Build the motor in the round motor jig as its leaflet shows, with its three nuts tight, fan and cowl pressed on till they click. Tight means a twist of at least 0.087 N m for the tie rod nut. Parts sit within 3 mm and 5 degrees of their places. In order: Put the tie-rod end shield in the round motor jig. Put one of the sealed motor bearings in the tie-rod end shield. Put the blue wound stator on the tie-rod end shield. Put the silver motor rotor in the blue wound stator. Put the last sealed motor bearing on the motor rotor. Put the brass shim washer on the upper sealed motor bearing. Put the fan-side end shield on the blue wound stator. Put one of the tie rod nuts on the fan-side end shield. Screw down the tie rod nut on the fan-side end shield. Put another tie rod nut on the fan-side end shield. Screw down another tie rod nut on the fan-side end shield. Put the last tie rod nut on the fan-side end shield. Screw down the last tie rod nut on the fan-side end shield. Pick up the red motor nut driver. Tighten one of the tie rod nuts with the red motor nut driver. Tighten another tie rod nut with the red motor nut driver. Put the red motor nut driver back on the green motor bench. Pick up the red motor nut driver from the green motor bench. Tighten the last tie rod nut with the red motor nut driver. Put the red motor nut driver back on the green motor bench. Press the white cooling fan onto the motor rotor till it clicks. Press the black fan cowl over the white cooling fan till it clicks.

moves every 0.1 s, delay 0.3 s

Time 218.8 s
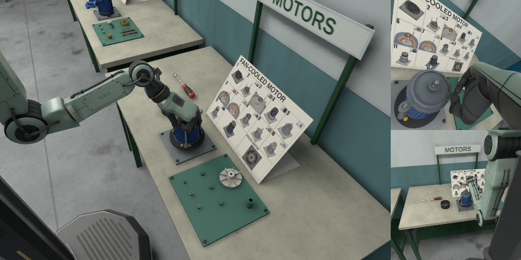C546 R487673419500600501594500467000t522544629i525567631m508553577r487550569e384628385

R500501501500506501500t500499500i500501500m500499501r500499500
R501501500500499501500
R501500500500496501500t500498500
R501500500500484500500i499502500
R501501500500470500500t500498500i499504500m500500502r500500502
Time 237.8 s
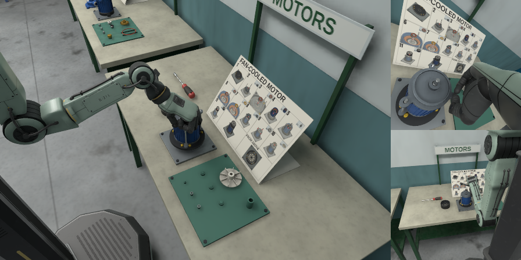C546 R488673419500600501596500474000t523544629i525567631m508553583r487549575e383628384

R500500501500516501500t500501499i500499499m500500502r500500501
R501500501499503501500t500499500i500501500
R501501501500498501500
R500500500500492501500t501498500i500502500r500500501
R500500499500479500500t500497500i499503500m500500502r500500502
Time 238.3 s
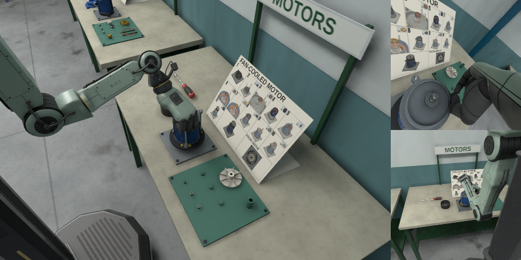C546 R487673420500600500574500433000t522544629i525567631m508553581r487549572e390628390

R501500499500468500500t500499500m500500505r500500504
R501499499500466500500m500500506r500500505
R501499500501468499500m500500503
R501500500501469499500m499500503r500500503
R501500500501470500500
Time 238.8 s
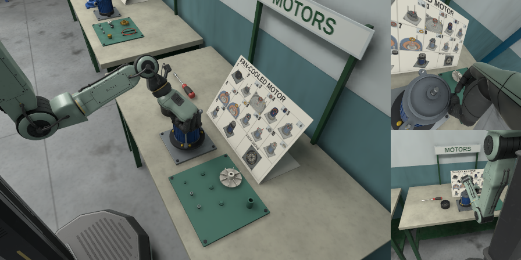C546 R488673420499600499593501464001t522542629i524571631m508552585r487549576e383628384

R501500500501472500500
R501500500501473499500t500501500i500498500m500500501
R501500500500482499500t500505500i501495500
Ri501494500
Rt500500499i501494499
